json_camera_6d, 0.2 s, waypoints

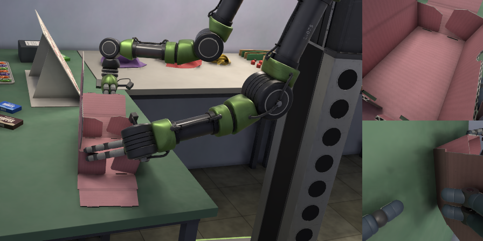R -248 -28 1566, 5 85 -52, 19 -52 -83, 45, tips 0 -32 129, 12 30 130, -12 30 130. L -172 82 1296, -58 18 80, 79 -10 60, 126, tips 0 78 145, 12 -106 126, -12 -103 128. Base. Camera 650, 13 -91 -38
{"right": {"position": [-0.248, -0.028, 1.566], "rotation": [0.981, 0.051, 0.186, 0.185, -0.520, -0.834], "gripper": 0.045, "thumb": [0.000, -0.032, 0.129], "index": [0.012, 0.030, 0.130], "middle": [-0.012, 0.030, 0.130]}, "left": {"position": [-0.172, 0.082, 1.296], "rotation": [-0.185, -0.979, 0.083, 0.793, -0.099, 0.601], "gripper": 0.126, "thumb": [0.000, 0.078, 0.145], "index": [0.012, -0.106, 0.126], "middle": [-0.012, -0.103, 0.128]}, "base": [0.000, 0.000, 0.000]}

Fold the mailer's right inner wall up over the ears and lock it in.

{"right": {"position": [-0.248, -0.027, 1.566], "rotation": [0.981, 0.051, 0.186, 0.185, -0.519, -0.834], "gripper": 0.045, "thumb": [0.000, -0.032, 0.130], "index": [0.012, 0.030, 0.131], "middle": [-0.012, 0.031, 0.130]}, "left": {"position": [-0.173, 0.086, 1.299], "rotation": [-0.214, -0.975, 0.066, 0.800, -0.136, 0.585], "gripper": 0.126, "thumb": [0.000, 0.077, 0.145], "index": [0.012, -0.102, 0.130], "middle": [-0.012, -0.102, 0.129]}, "base": [0.000, 0.000, 0.000]}
